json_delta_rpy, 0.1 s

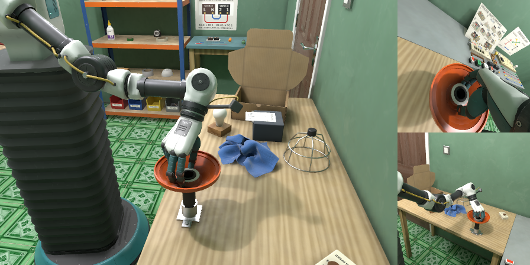R 492 -485 134, -1 0 -100, -55 -83 1, 46, tips 8 16 124, 24 78 125, 6 76 125, -10 43 56, -22 42 51. Base. Camera 496 -1055 574, 4 87 -49, 100 -6 -1

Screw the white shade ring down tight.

{"arm": {"position": {"x": 0.5, "y": 0.1, "z": 1.4}, "grip": 0.50, "thumb": {"thumb_x": -1.9, "thumb_y": -4.2, "thumb_z": 0.0}, "index": {"index_x": 0.3, "index_y": 3.1, "index_z": 0.0}, "middle": {"middle_x": 0.3, "middle_y": 2.6, "middle_z": 0.1}}}
